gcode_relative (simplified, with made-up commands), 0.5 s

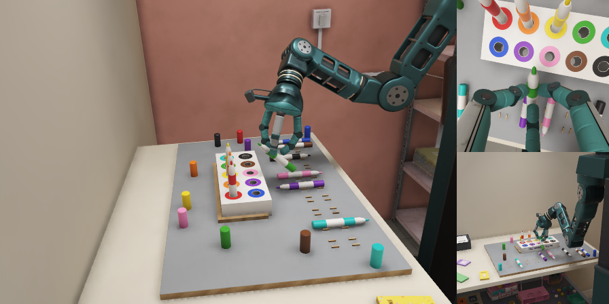R 549 -92 129, 26 5 -96, -58 -79 -20, 20, tips 0 -15 152, 13 8 153, -21 12 152. Camera 947 638 498, -32 -85 -41, -93 38 -6

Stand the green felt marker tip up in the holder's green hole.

G91 G1 X57.2 Y-76.4 Z25.1 A-9.3 B-35.7 C6.5 S5.5
